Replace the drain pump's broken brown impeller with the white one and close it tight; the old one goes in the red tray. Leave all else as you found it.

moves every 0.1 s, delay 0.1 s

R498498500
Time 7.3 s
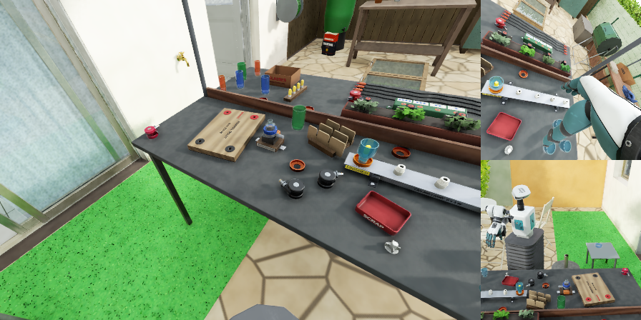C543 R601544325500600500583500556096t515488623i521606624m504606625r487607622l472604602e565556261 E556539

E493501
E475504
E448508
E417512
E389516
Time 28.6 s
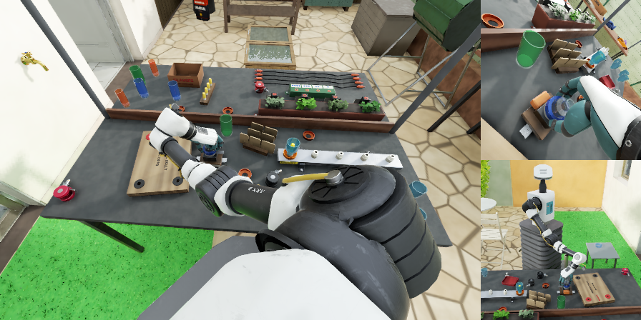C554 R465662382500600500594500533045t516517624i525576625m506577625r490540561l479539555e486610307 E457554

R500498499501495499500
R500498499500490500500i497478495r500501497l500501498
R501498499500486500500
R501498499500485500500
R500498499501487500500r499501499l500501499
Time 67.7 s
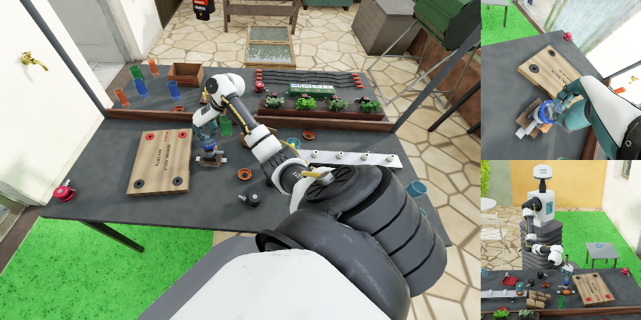C554 R465645382500600500402500479011t515532624i524559625m506557625r490543556l478542550e525611322 E457554

R502492479500505500500
R504490463500508500500
R506491452500510500500
R507495443500512500500t502516495i498491497
R506499440500513500500t502518494i498490497m500492496
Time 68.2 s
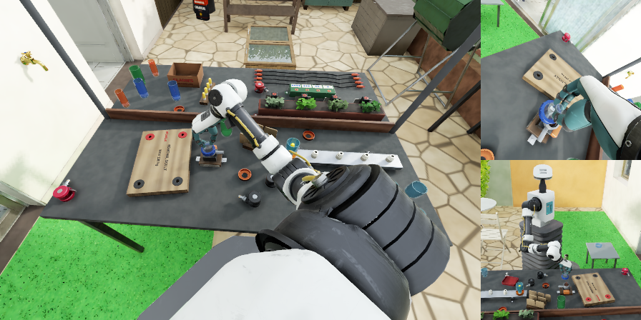C554 R467642368500600500400500490011t515532624i524559625m506557625r490543556l478542550e539619311 E457554

R505508441500514500500t502520493i498489496m500491495
R505518445500515500500t502521493
R504533457500515500500i497489496m500491496
R503545470500513500500
R501549482500509500500
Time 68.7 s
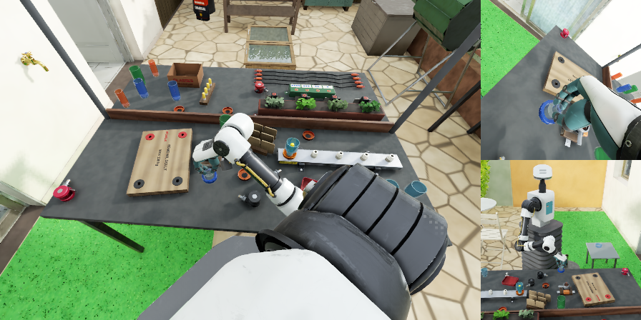C554 R470652343500600500401500515011t515532624i524558625m506557625r490543556l478542550e544630284 E457554

R500546490500506500500t502515495i498492497m500493497
R500533496
R500521498
R499512500t502516495i499491497
R499509500t502515496m499493497
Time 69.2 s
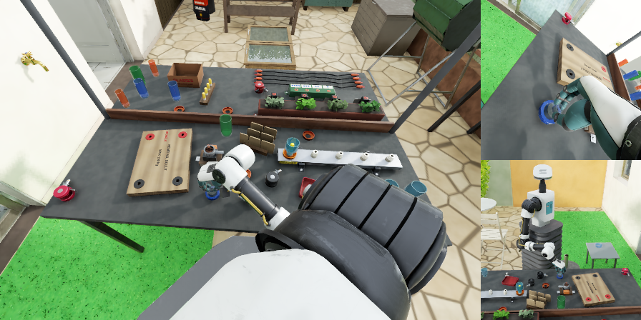C554 R470669339500600500403500522012t515532624i524559625m507558625r490543556l478542550e542631274 E457554

R499505500
R499501499
hold
hold
hold
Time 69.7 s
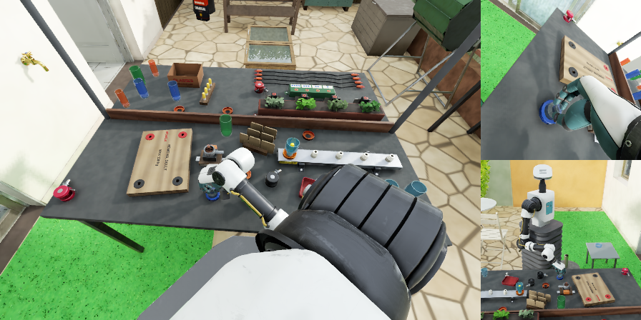C554 R470671339500600500402500522011t515532624i525558625m506558625r490543556l478542550e542632274 E457554

Rt501508498i499496499m500497499
Rt500500499i500499500m500499500
Rt500498500i500502500m500502500
Rt500496500i500504500m500504500
Rt500491500i501512500m500513500r500499502l500499501
Rt500490500i499512500m500513500r500496503l500498505
Rt500495500i499508500m500509500r500499505l500499504
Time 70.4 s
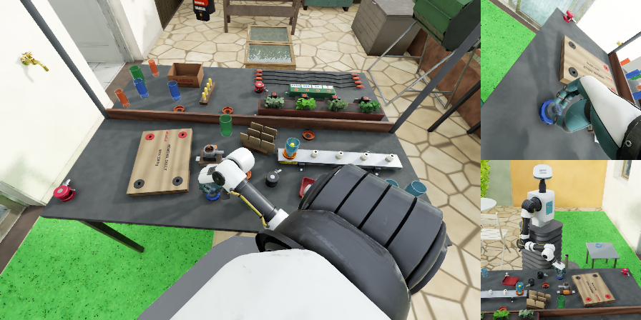C554 R470671339500600500402500522026t515525625i525566626m506566625r490543556l478541551e542632274 E457554

Rr500499504l501498504
Rr500500507l501499504
Rr500499505l501499504
Rr500500504l500500503
hold
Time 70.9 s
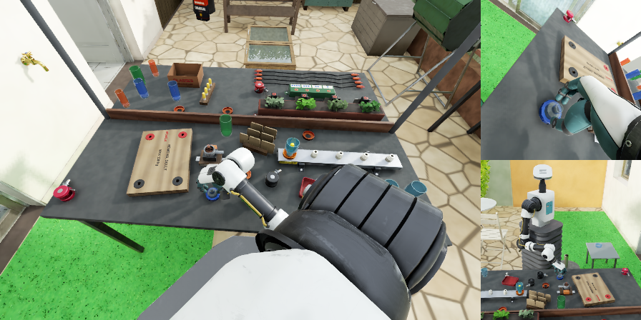C554 R470671339500600500402500522035t515522624i524571626m506572625r490540565l479539558e542632274 E457554

Rr500500501l500500501
hold
R499495500
R499489500
R499481500
R499476499
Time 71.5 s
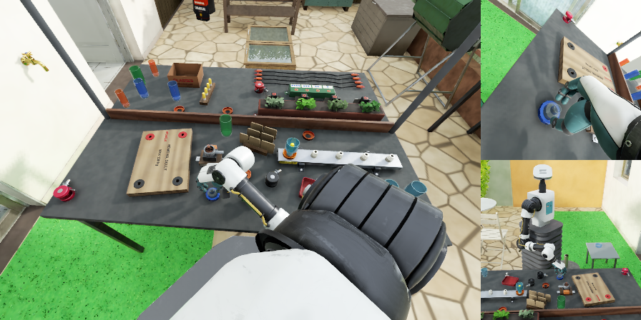C554 R470668339500600500402500522035t515522624i524571626m506572625r490540566l478539559e542631275 E457554

R499474499
R499476499
R499483500
R499491500
hold
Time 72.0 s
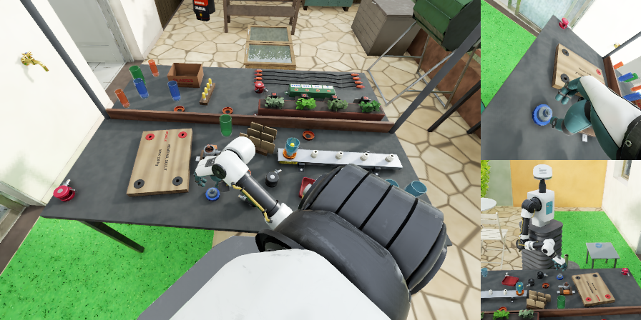C554 R470659339500600501402500522035t515522624i524571626m506572625r490540566l478539559e543631277 E457554

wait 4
R499499500
hold
hold
hold
Rt500499500i499502500m500499500
Rt500492502i498510502m499490494
Rt500480501i496522501m499476477
Rt500471499i495529499m500475462
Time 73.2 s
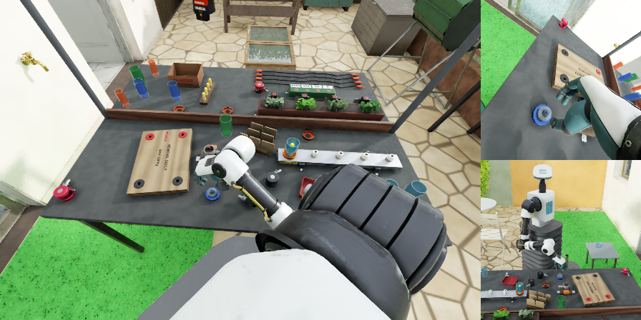C554 R470659340500600500402500522042t515514626i522582627m505560618r490540566l478539559e543631278 E457554

Rt500474497i494524496m501484461
Rt500483497i495513496m501494475
Rm501498489
Rm500499494
Rm500500495
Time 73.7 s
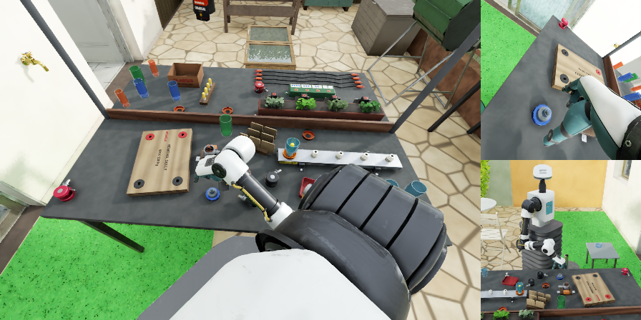C554 R470659340500600500402500522069t515488623i516601625m506543578r490540566l478539559e543631278 E457554

hold
hold
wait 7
R499493504500503500500t500514501i499492500
R498487510500507500500t500516500i499489500
R497483517500510500500t500515499i500490500
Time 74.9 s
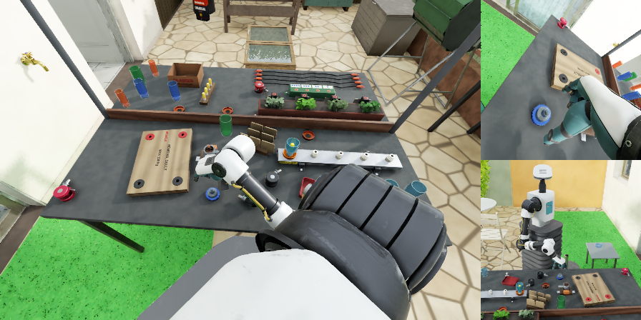C554 R470657341500600500403499526055t515499624i515594626m506543574r490540566l478539559e543631279 E457554

R496484521500511501500t500510494i500490491
R496486524500512501500t501511486i501488483
R497489526501513501500t501510484i501489483
R496492527501513500500t501510488i501491490
R496495527501512500500t501512494i501490497
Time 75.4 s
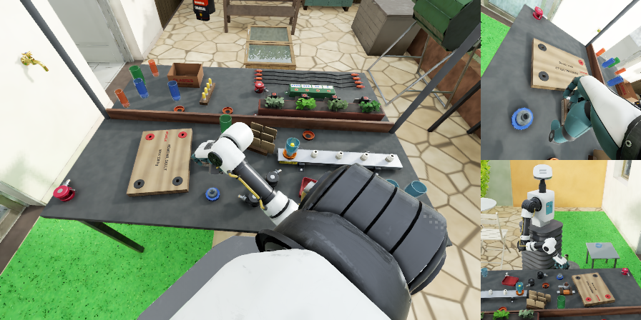C554 R469651353498600501411498545030t516516608i516577608m506543574r490540566l478539559e539630286 E457554

R496496527501511501500i501490499
R496498528501511501500t501504500i501495500
R496499528501511501500i500496500
R496500527501512500500t500499500i500498500
R496500527501512500500t500501500
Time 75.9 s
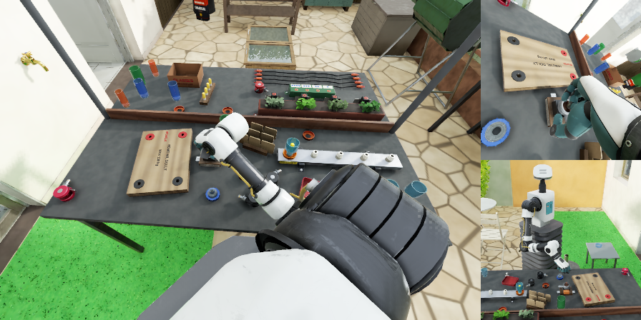C554 R467651367497600502421497562017t517523607i517567608m506543574r490540566l478539559e533629293 E457554

R496501527501511501500t500504500
R496503526501511501500t500502499i501497499
R497506526501512500500t500503500i500499500
R497507522501511500500t500503499i501496499m500500499r500500499
R497507517501509500500t500501500i499501500m500501500r499500500
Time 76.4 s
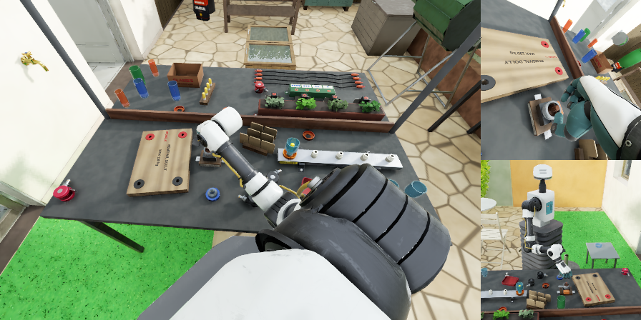C554 R465653380497600503435496576012t517527606i518565607m506543574r490540566l478539559e526627298 E457554

R498505509
R499501503m500500501r500500501
hold
hold
hold
hold
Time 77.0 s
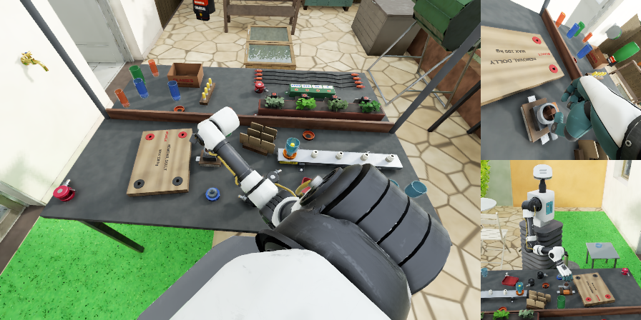C554 R465655383497600504438495578013t517527606i517566607m506543574r490540566l478539559e525627298 E457554

hold
R500498498
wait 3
R500504499t500502500i500499500m500500499r500500499
R500510499t501504499i501496499m500500497r500500498l501500498
R500513499500500501500t500501500i500499500m500500499r500500499l501500500
R500512499m500500501r500500501
R500511499r500500501l500500501
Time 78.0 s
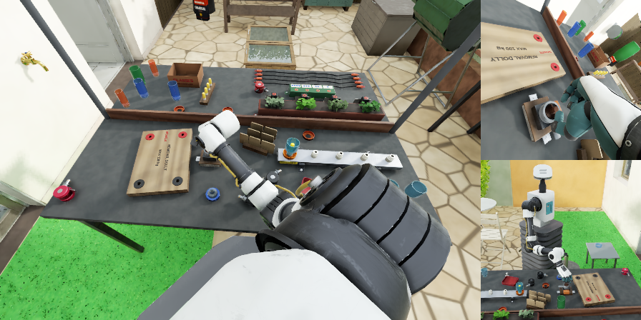C554 R465659383497600504438495578009t518530606i518564607m506543573r490540565l479539559e525627297 E457554

R500510499
R500509499
R500508499
R500505499
hold
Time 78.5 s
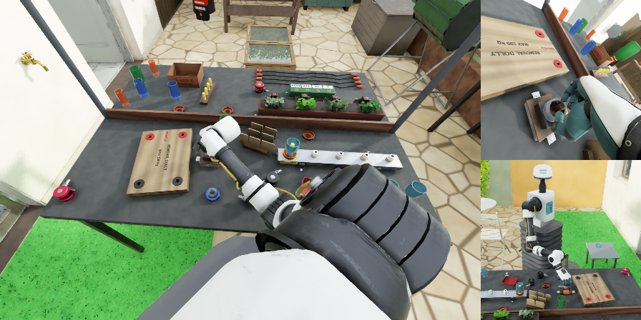C554 R465664383496600504438495578011t517529606i517565607m506543574r490540566l479539559e525628296 E457554

hold
Rt500505500i500496500
hold
Ri500495500
Ri500495500
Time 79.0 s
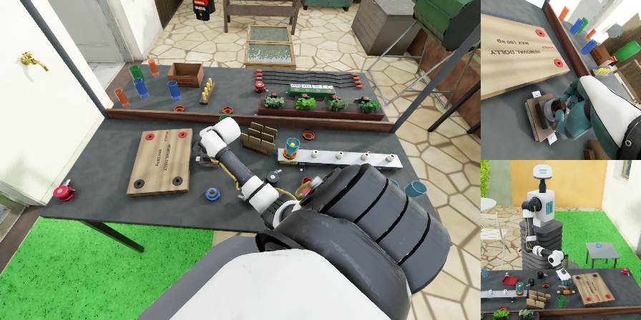C554 R465665383496600504438495578005t517533606i518562608m506543574r490540566l479539559e525628296 E457554

Rt501500500i500495500
Rt500496500i500495500
Rt500498500i500499500
Rt501507497i502493496m500500498r500500499l500500499
Rt502516492i503487491m500500497r500500497l500500497
Rt503520489i504483488m500500497l501500497
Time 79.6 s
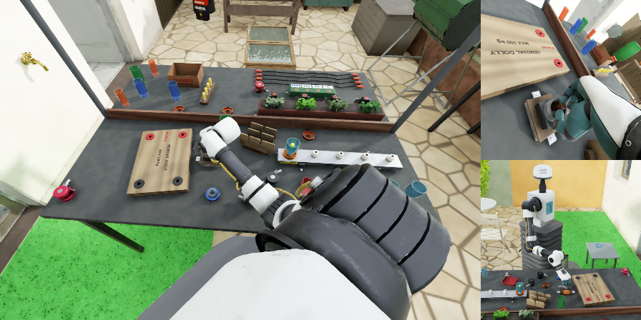C554 R465665383496600504438495578001t518534606i519557607m506543573r490540565l479539558e525628296 E457554

Rm500500497r500500497
Rt502519489i504481488m500500497r500500497l501501497
Rt502515492i504484491m500500497
Rt501510494i502488493m500500497r500500497
Rt501508496i502491495m500500497r500500497l500500498
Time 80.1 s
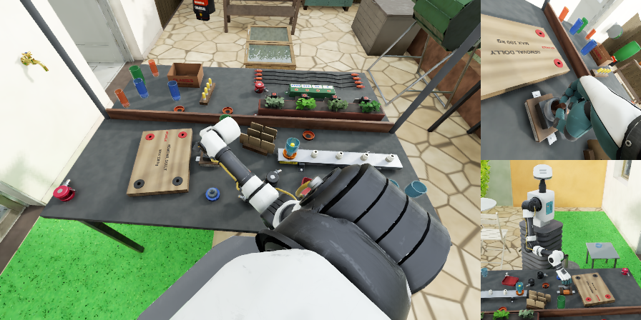C554 R465665383496600504438495578001t518535606i518557608m506544568r490540560l479540554e525628296 E457554

Rm500500497l500500498
R500497499m500500497r500501497l500500498
R500495499
R500492499m500501498l500501499
R499490499t501510494i502489493r499501499
R499488499501500500500t501512493i502487492
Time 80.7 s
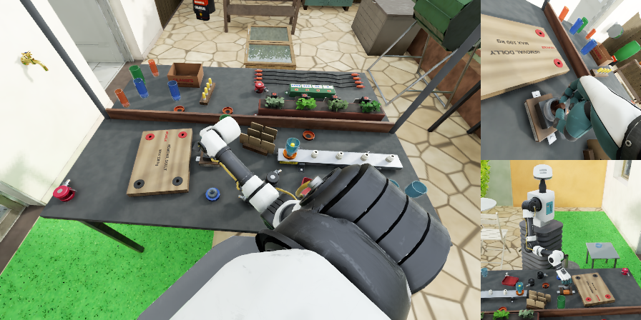C554 R466664383497600503438495578001t518534606i519557608m506544564r491541557l479540552e526628296 E457554

R499486498t501514491i502485490m500501499r499501499l500501499
R500484498t502516490i501484488r500502499
R500481499t503518489i502482487
R500482499t504519488i503482486
R500486498
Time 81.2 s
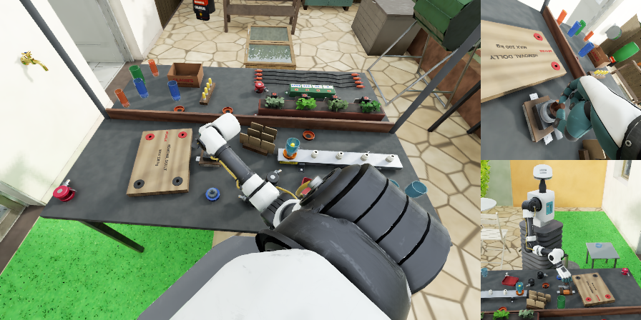C554 R465658383496600505438494578001t516535606i519557608m506545563r490543556l478542551e526627297 E457554

R500492499
hold
R500500499t504517489i504483488
Rt503513492i503487491m500500499r500500499l500501500
Rt502508495i502491494r500501499
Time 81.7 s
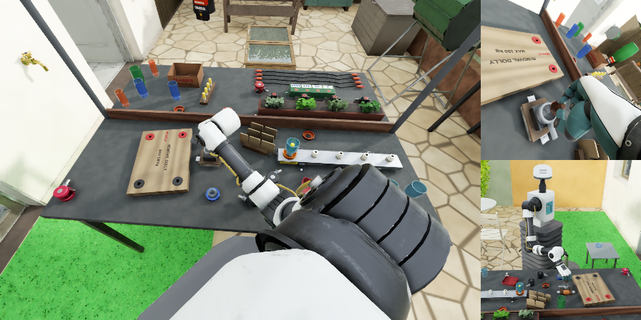C554 R465655383496600504438495578001t517535606i518556608m506545563r490543556l478542551e526627298 E457554

R499498498t501507497i501493496
R500495495504497500500t501505498i501495497
R500491492508493501500t501504498i501496497m500500501
R501488488511489501500t501503499i501496498r500499500
R501487487511488502500t501502499i501497498r500499501l501499501
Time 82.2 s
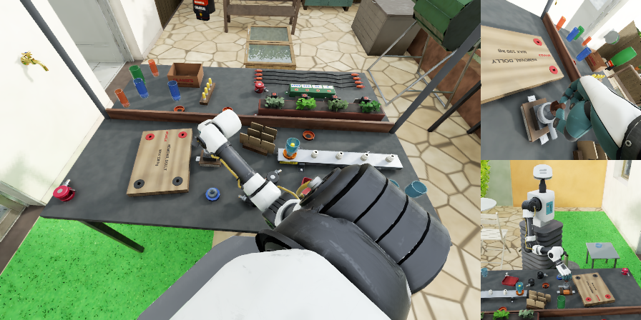C554 R466654382495599510434489574002t518534606i519557608m506545562r490544555l478543550e529628295 E457554

R502486487512488502500m500499502r500499502
R502487488512488503500l501499502
R501487487512488504500t500502499i500497499m500499502r500499502
R501487487512489504500t500501499m500500502l500499502
R501488488511490504500m500500502r500499502
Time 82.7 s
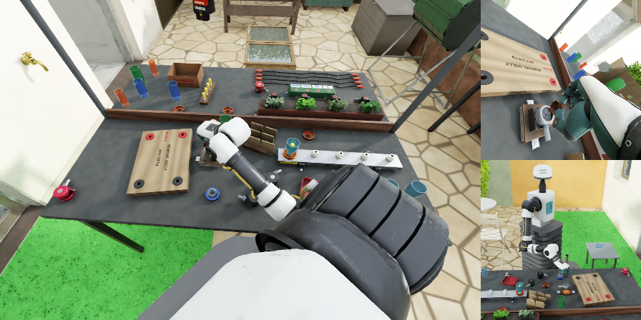C554 R466648377487595529421472555002t518534606i519557608m506544565r490542558l479541552e540629289 E457554

R501490490509492504500m500500502
R500493494505495503500l501500501
Rm500500502r500500501
R499499499500499500500
hold
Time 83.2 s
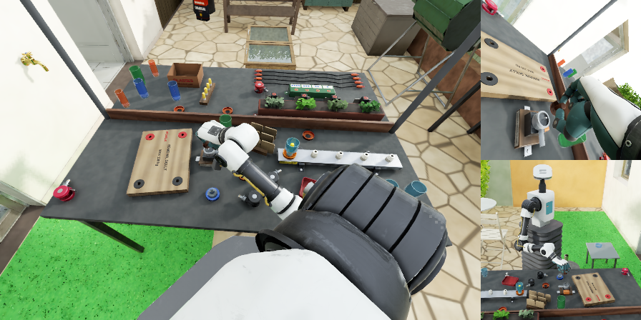C554 R466644374479591537418463544002t518534606i518557608m506544567r490542560l479541554e545628288 E457554

hold
B500500497
B500500490
B500500479
B500500468
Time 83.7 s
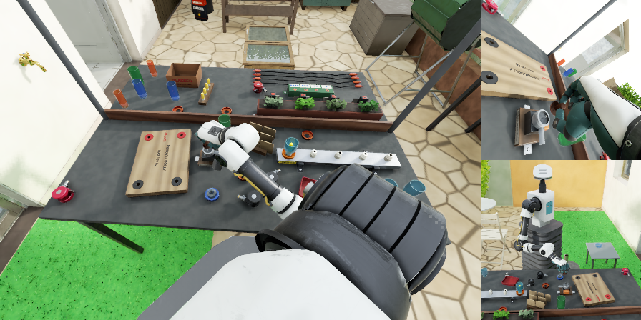C554 R466645374480591537418464544002t518534606i518557608m506544568r490542560l479541554e546628287 E457554

B500500457
B500500447
B500500439
B500500433
B500500429
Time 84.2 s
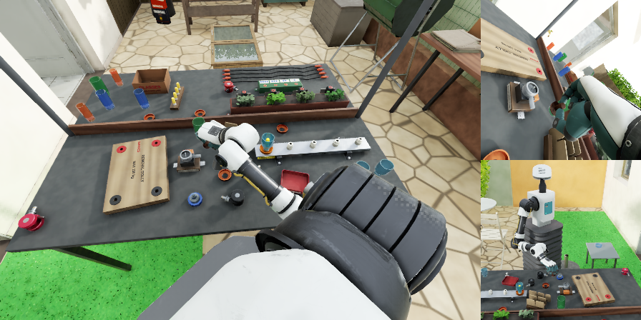C554 R466645374480591537418464544002t518534606i518557608m506544568r490542560l479541554e547628286 E457554

B500500424
B500500421
B500500421
B500500423
B500500427
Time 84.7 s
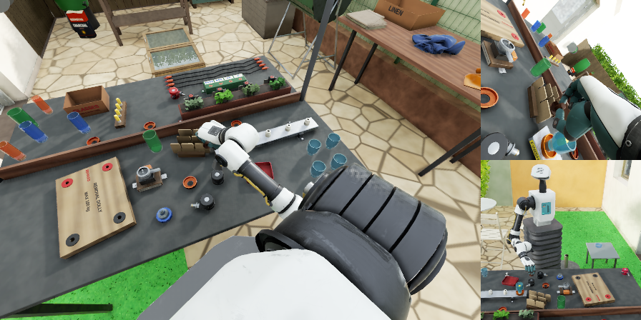C554 R466645374479591537418464544002t518534606i518557608m506544568r490542560l479541554e547628286 E457554

B500500431
B500500436
B500500444
B500500453
B500500463
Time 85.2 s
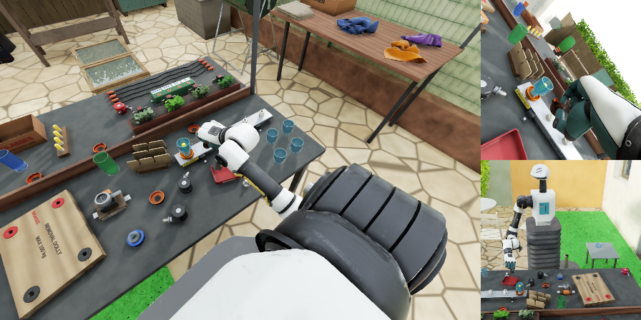C554 R466644374479591537418464544002t518534606i518557608m506544568r490542560l479541554e547628287 E457554

B500500474
B500500485
hold
hold
hold
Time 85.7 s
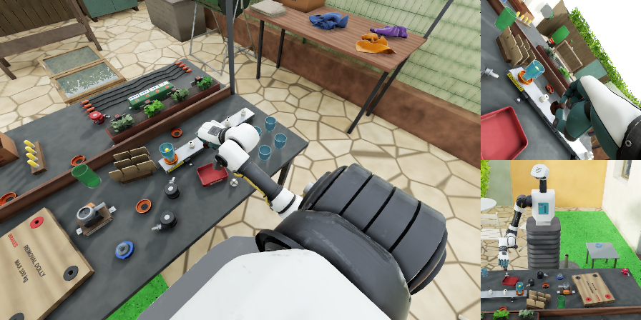C554 R466645374479591537418464544002t518534606i518557608m506544568r490542560l479541554e546628288 E457554

hold
hold
R499502492500497499500
R499507485501494497500
R499518480501490496500
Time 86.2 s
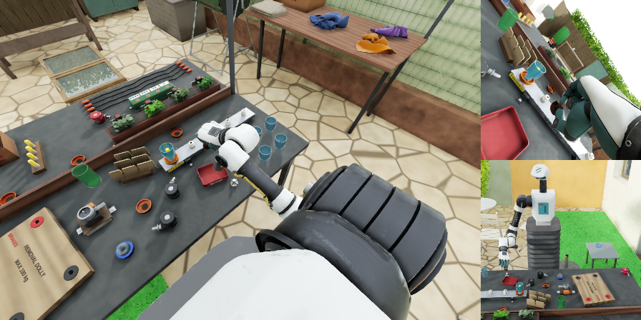C554 R466646371480591536416465541002t518534606i518557608m506544568r490542560l479541554e546628286 E457554

R499527480502486495500
R499537484502484494500
R499539490502485494500
R499534495502488496500t499500500i501497498l500500501
R499524497501491497500
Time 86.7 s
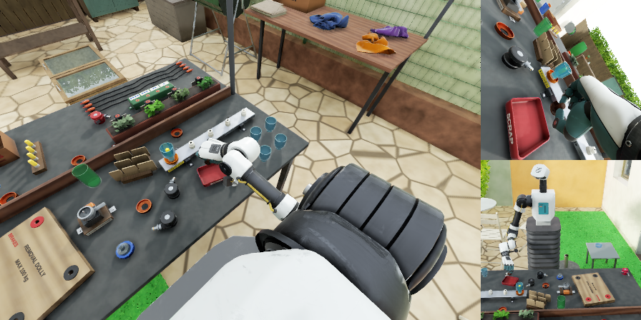C554 R466663365480592535406472519002t518534606i518557608m506544568r490542560l479541554e548629283 E457554

R499512498
hold
hold
hold
R500505499501500500500
R500513499
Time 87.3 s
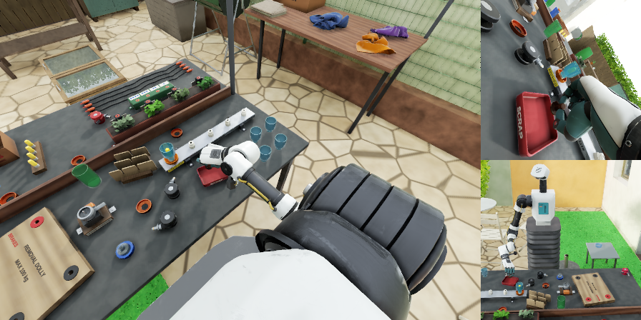C554 R466666365479592534405473515002t517533606i519557608m506544568r490542560l479541555e547629284 E457554

R500520499
R499521499t501501499
R499518499
R499513499
R500509500
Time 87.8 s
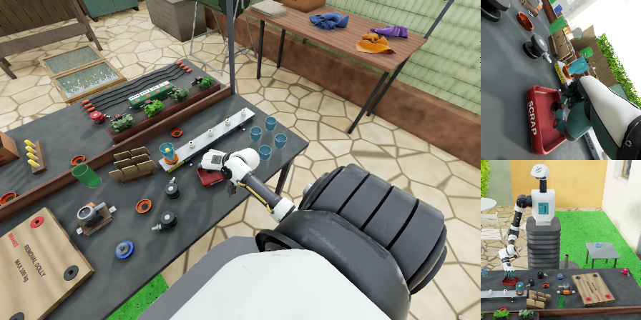C554 R466676364479591535405473515002t517533606i519557608m506544568r490542560l479541555e545630282 E457554

R500506500
R499503500
R499501499
R499499499
hold
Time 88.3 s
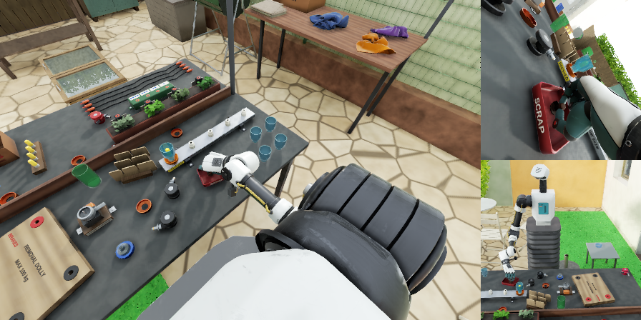C554 R466678364479591535405473515002t518533606i519557608m506544568r490542560l479541555e544630282 E457554

hold
Rt500501500i500499500
Rt501500500i500499500
Rt500498500i500502500
Rt500495501i500504499
Rt500495500i500505499
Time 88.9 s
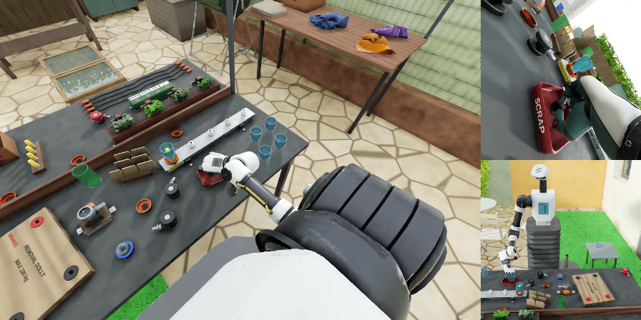C554 R466678364479591535405473515005t518531607i519559608m506544568r490542560l479541555e545630282 E457554

Rt500497500i500505500m500500501r500500501
Rt500500499i499503500m500500503r500500502l500500502
Rm500499504l500498503
Ri499501500m500499504r500500502
Rm500500503r500500502l501499503
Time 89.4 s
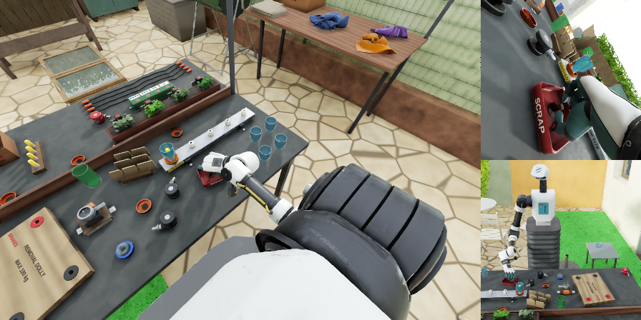C554 R466678364479591535405473515010t518529606i518564607m506543573r490542563l479539558e545630282 E457554

Rm500500502
Rr499500502
Rm500500501l500500501
R499498500r500499501
R499491500r500499501
R500483499500499500500
R502476498499497499500r500499501
R505475498498493499500t500498500i500502500
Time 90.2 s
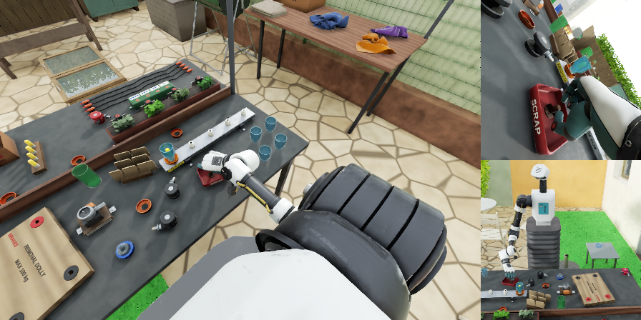C554 R466674364479592534405473514010t518529606i518565607m506543574r490541565l479539560e547629283 E457554

R508479496496488498500
R512485495495484496500
R514491494494482495500
R515494493495481495500
R515496493495481496500
